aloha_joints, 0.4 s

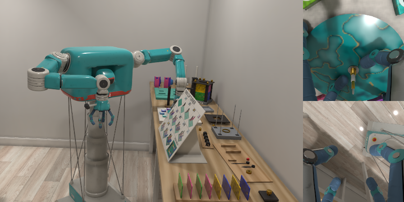R joints 71 55 -69 114 -96 87 111, 410 -196 126, 0 0 -100, -78 62 0, 67, tips 0 -40 123, 41 0 123, 0 40 123, -40 0 123. L joints 34 98 -65 121 -99 57 -73, 300 468 35, 0 -1 -100, -33 -94 1, 29, tips 0 22 110, 85 0 117, 0 -21 110, -85 0 117. Torso joints 472. Base. Camera 1596 -876 665, -73 62 -29, 63 77 6
[0.602, 1.707, -1.134, 2.110, -1.728, 0.994, -1.273, 0.23, 0.000, 0.022, 0.110, 0.085, 0.000, 0.117, 0.000, -0.021, 0.110, -0.085, 0.000, 0.117, 1.239, 0.958, -1.203, 1.985, -1.679, 1.522, 1.942, 0.53, 0.000, -0.040, 0.123, 0.041, 0.000, 0.123, 0.000, 0.040, 0.123, -0.040, 0.000, 0.123, 0.472, 0.000, 0.000, 0.000]

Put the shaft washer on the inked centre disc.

[0.612, 1.731, -1.123, 2.125, -1.701, 1.006, -1.283, 0.36, 0.000, 0.031, 0.112, 0.094, 0.000, 0.110, 0.000, -0.022, 0.110, -0.094, 0.000, 0.110, 1.239, 0.959, -1.203, 1.986, -1.679, 1.521, 1.942, 0.53, 0.000, -0.040, 0.123, 0.040, 0.000, 0.123, 0.000, 0.040, 0.123, -0.040, 0.000, 0.123, 0.472, 0.000, 0.000, 0.000]
